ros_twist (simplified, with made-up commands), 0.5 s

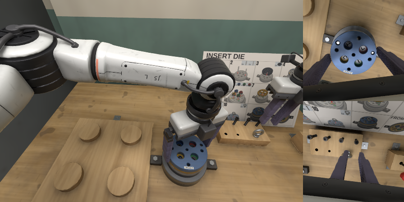R 489 -405 105, 0 0 -100, -8 -100 0, 28. L 373 -100 95, 0 0 -100, 38 -92 0, 128. Base. Camera 152 3 501, 73 3 -68, 3 -100 0

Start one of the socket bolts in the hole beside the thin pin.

right_twist: {linear: {x: 0.062, y: -0.011, z: -0.018}, angular: {x: 0.00, y: 0.01, z: -0.40}}
right_gripper: {position: 0.028}
left_twist: {linear: {x: -0.012, y: 0.087, z: 0.058}, angular: {x: 0.00, y: 0.00, z: 0.00}}
left_gripper: {position: 0.128}
cmd_vel: {linear: {x: 0.000, y: 0.000}, angular: {z: 0.000}}
